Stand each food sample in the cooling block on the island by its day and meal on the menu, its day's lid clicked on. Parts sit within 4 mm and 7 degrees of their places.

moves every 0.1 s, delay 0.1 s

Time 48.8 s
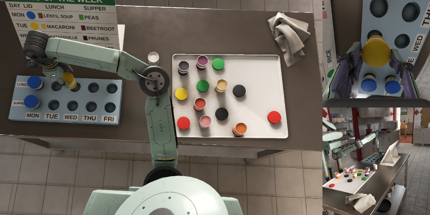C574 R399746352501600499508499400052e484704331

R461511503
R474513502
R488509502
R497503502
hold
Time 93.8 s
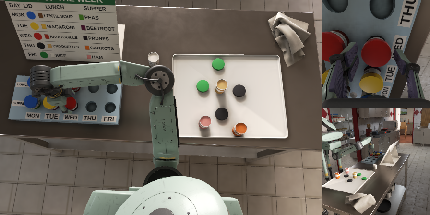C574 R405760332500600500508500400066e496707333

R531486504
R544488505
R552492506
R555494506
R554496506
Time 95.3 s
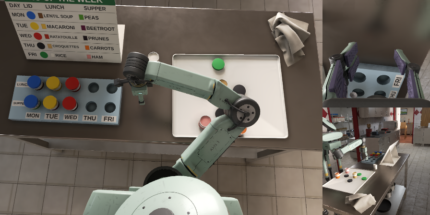C574 R483753339499600500508500400066e566713303

R554500506e528498459
R554501506e524498460
R553500506e521504464
R555500507e517498462
R555500507e514497464
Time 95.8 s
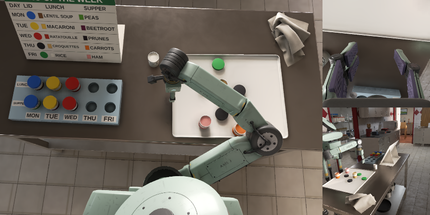C574 R512753342499600500508500400066e579714282

R554499506e512500468
R554500506e508495469
R555500507e506495472
R555500506e506502478
R553501506
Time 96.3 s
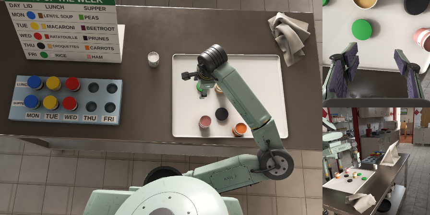C574 R544753345499600500508500400066e584714266

R552502507e504505487
R552505507e500493486
R553508506e500494488
R549516505
R541526505
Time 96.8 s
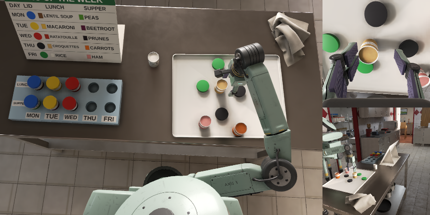C574 R570756347499600500508500400066e585715260

R528532504
R512530502
R502521501
R499510501
hold
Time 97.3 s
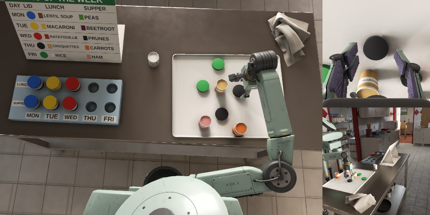C574 R580769348499600500508500400066e587721259

hold
hold
R499506500
R499513500
R500514500
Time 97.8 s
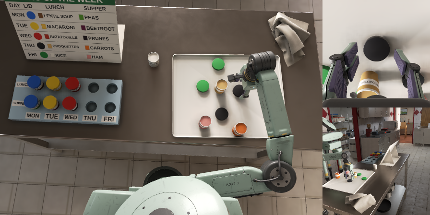C574 R579772348500600500508500400066e587723259

R500510500
hold
hold
R500500500
R500500500500500500474
hold
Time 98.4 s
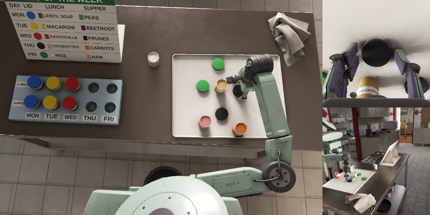C574 R579775348500600500508500400066e587724259

hold
hold
hold
hold
hold
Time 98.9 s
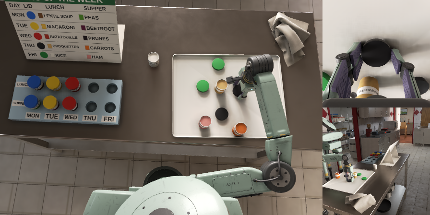C574 R579775348500600500508500400053e587724259

hold
hold
hold
R500486500
R499470500
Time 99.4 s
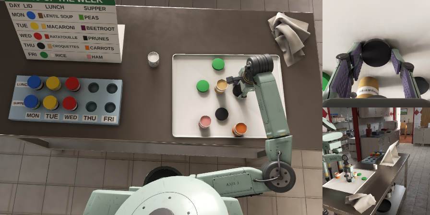C574 R579773348500600500508500400052e587723259

R493456500
R486453501
R472465503
R460481505
R460492505
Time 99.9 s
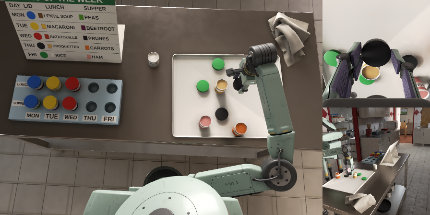C574 R571754349500600500508500400052e584713263

R470497504
R484500502
R495501501
hold
R500500500
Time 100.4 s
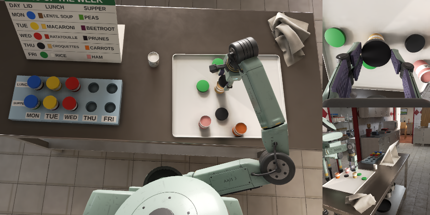C574 R560753351500600500508500400052e583711266

R500501500
R498508500
R496516499
R497517499
R499515500
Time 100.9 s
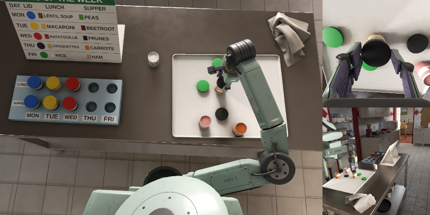C574 R559758351500600500508500400052e584714266

R500512500
R500511500
R500512500
R500512500
R500513500
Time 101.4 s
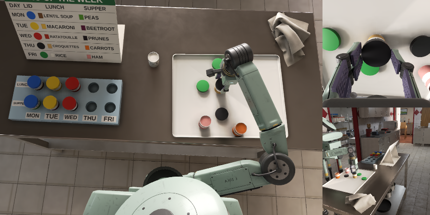C574 R559762351500600500508500400052e584716265

R500511500
R500505500
R500498500
R500491500
R500485500
R500488500
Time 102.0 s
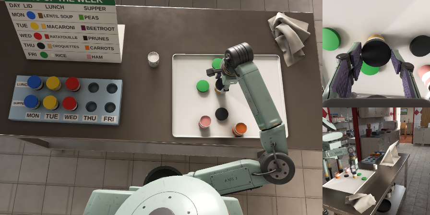C574 R559760351500600500508500400052e584714266

hold
hold
hold
R488491500
R474484499
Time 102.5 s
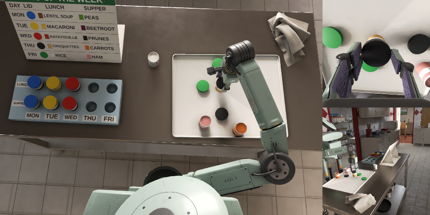C574 R557757351499600500507500400052e583713266

R459485499
R449489499
R445493500
R444495499
R444497499e485485523
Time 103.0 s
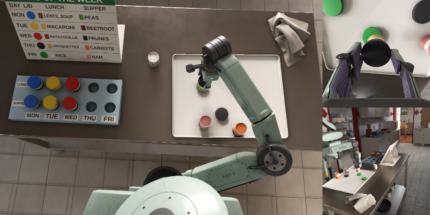C574 R531751351500600500508500400052e578706276

R443497499e485494530
R444498499e485504536
R445499499
R443499499
R444499499e475503539
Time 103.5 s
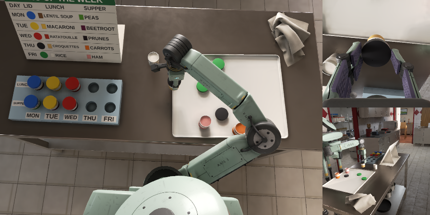C574 R504750351500600500508500400052e568703293

R443500499e472506541
R445501500
R444499499e464499535
R443499498e461506537
R444500499e459503533
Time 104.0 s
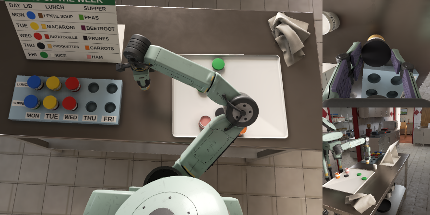C574 R470750351500600500508500400052e551705314

R444501500
R444499499
R443499499e451502524
R445500499e451509523
R448501499e453508518
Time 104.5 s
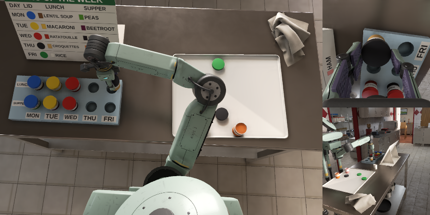C574 R440750351500600499508499400052e526705328

R456500499
R469499500
R484499500
R495499500
hold
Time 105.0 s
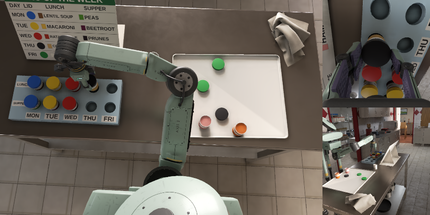C574 R426750351500600500508500400052e512705332

hold
hold
R499506500
R498513500
R499514500
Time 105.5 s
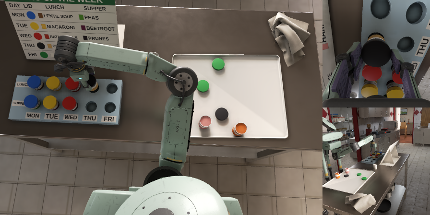C574 R425752351500600500508500400052e513707332

R500512500
R500511500
R500512500
R500511500
R500508500
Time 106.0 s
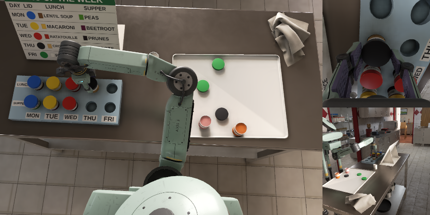C574 R425759351500600500508500400052e513709333

R500504500
hold
hold
R500502500500500500514
hold
hold
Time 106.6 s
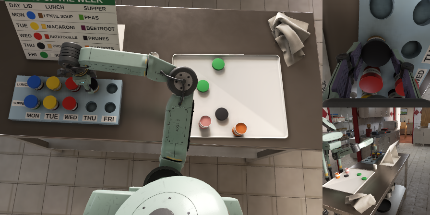C574 R425761351500600500508500400058e513710333

hold
hold
hold
R502493500
R505481499
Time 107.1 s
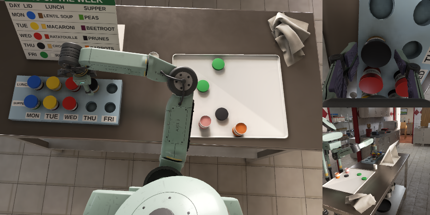C574 R425760351500600500508500400066e514709333

R517478497
R535486493
R548496491
R553499490
R553500490
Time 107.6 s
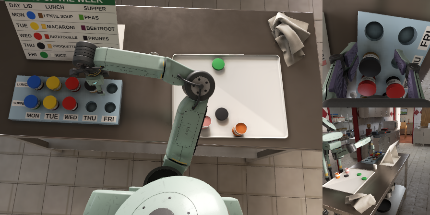C574 R444753347499600501508501400066e531707327

R554501490
R554501490
R554500490
R553500490
R553500490
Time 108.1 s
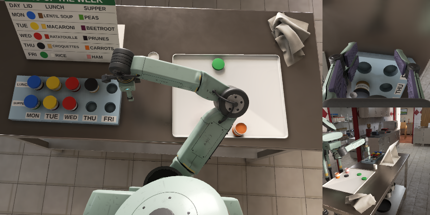C574 R475753341499600501508501400066e557711313

R552500490
R553500490e537500456
R554501490e534498452
R553500489e529498451
R553501490e526499449
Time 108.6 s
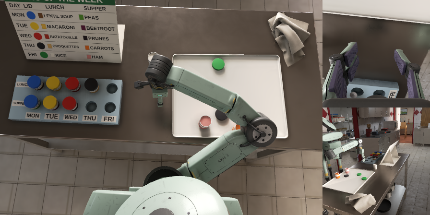C574 R500753335499600500508500400066e576714289

R553501490e522501450
R552501490e517498449
R552502490e514501451
R553503490e510500451
R552505490e507500453
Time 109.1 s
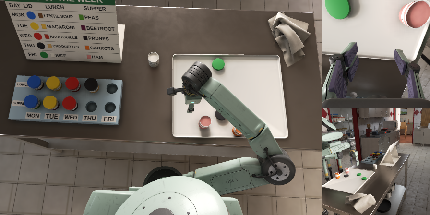C574 R531755329499600500508500400066e585714261

R553507490e505503456
R552509490e501499458
R549514491e500503464
R545521492e502513471
R532526495
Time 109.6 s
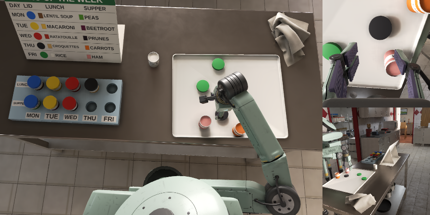C574 R555761324499600500508500400066e586718240

R515526498
R503520499
R499510500
hold
hold
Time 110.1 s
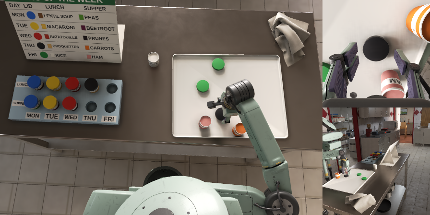C574 R559769323500600500508500400066e587722238

hold
R500506500
R500512500
R500513500
R500510500
hold
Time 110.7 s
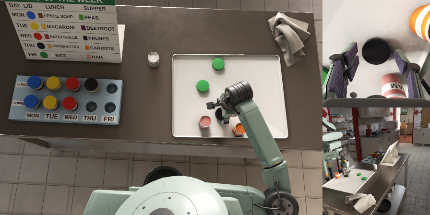C574 R559774323500600500508500400066e587725238

R500502500
hold
R500500500500500500473
hold
hold
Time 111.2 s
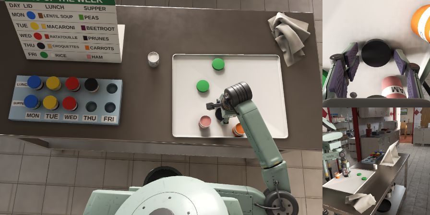C574 R559775323500600500508500400059e587725238

hold
hold
hold
hold
hold
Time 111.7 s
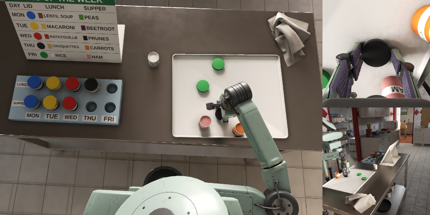C574 R559775323500600500508500400052e587725238

hold
hold
R500488500
R500475500
R503464497
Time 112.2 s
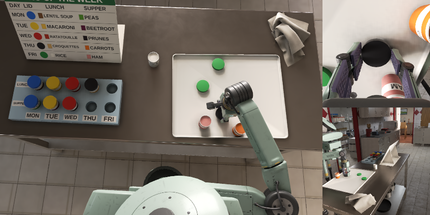C574 R559770323500600500508500400052e587722238

R507459493e494479493
R515463485e488470480
R522472477e488478470
R528485472e491495467
R530494470e493505467
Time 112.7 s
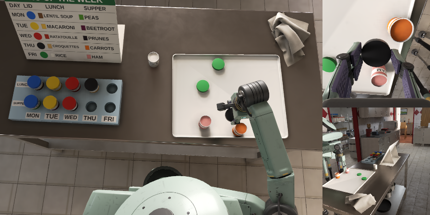C574 R568753314500600501508501400052e582713226

R524500475e491499472
R517500483e489489479
R509500491e492490489
hold
hold
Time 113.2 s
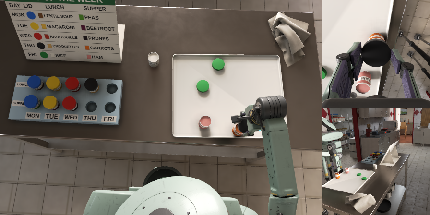C574 R576753305500600500508500400052e578711217

hold
R497509500
R495517500
R496518500
R499514500
R500512500
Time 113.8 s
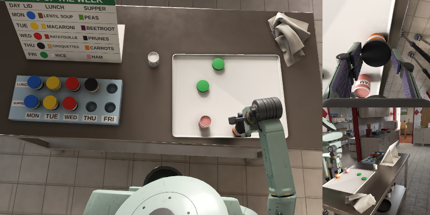C574 R574760305500600500508500400052e578714217

R500512500
R500512500
R500513500
R500513500
R500511500
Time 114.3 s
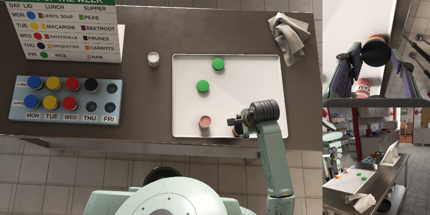C574 R574762305500600500507500400053e579716216

R500505500
R500498500
R500491500
R500485500
R499488500
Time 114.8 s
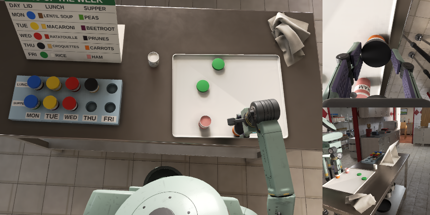C574 R574760305500600500508500400052e579714217

R500495500
R500499500
hold
R500497500
R498486501
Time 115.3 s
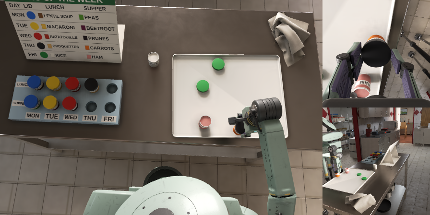C574 R574758305500600500508500400052e578714217

R494474502
R479471507e496479511
R464473512e497477518
R454482515e503487525
R450489516e506494530
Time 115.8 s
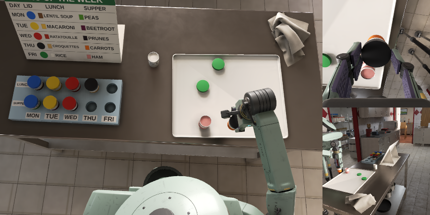C574 R561745310500600500508500400052e578705224

R448496515e509501535
R447498515e508500539
R448500514e503495539
R447500514e502497544
R447500513e500497547
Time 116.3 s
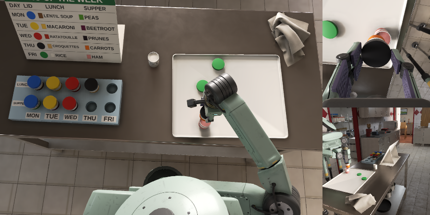C574 R533744318501600500508500400052e581703245

R448500512e498499550
R448500510e492493548
R446500510e488493551
R447500509e485496553
R447500509e482502558
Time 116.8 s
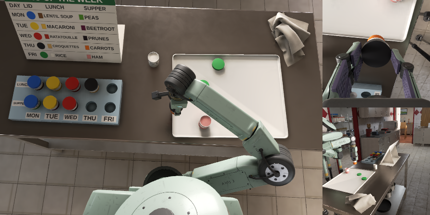C574 R502744325501600500508500400052e576700272

R448500508e478505558
R446500507e472502556
R447500506e467501551
R447500505e463500548
R447501505e460503547
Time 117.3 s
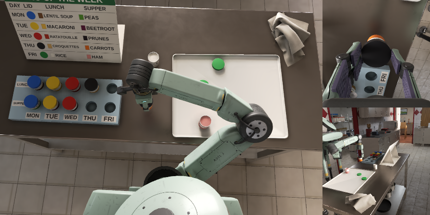C574 R477744328500600499508499400052e561700302

R446501504e456502543
R445502503e453506541
R446502503e451507537
R447503502e451502529
R448504501e452498521
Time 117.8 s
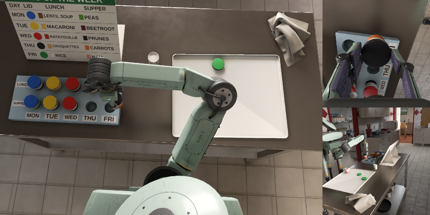C574 R448745331501600499508499400052e535702323

R448506500e450508522
R450509499e452512520
R462512500
R476513500
R490508500
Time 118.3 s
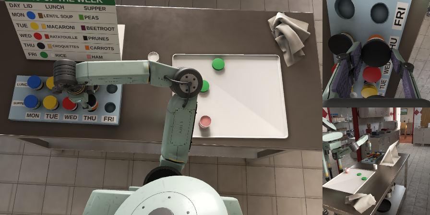C574 R425750330500600500508500400052e514705331

R497503500
hold
hold
R500506501
R499512501
R499513501
